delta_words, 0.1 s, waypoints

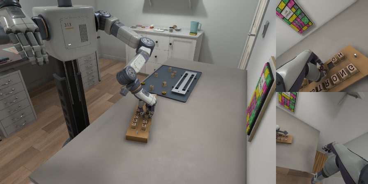R -311 173 511, 0 100 0, 73 0 -69, 96, tips 15 -12 123, 21 106 124, 4 106 125, -13 107 122, -28 104 102. L 48 527 676, 0 100 0, -97 0 24, 5, tips 16 -32 124, 16 -60 125, 7 -45 62, -10 -43 56, -22 -41 51. Base. Camera 1434, 0 50 86, 100 -1 0

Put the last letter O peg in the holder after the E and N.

R away 1 L away 1 tipaway 0 close 5t500493498i501507498m500500500r501501500l500500500 B500500500
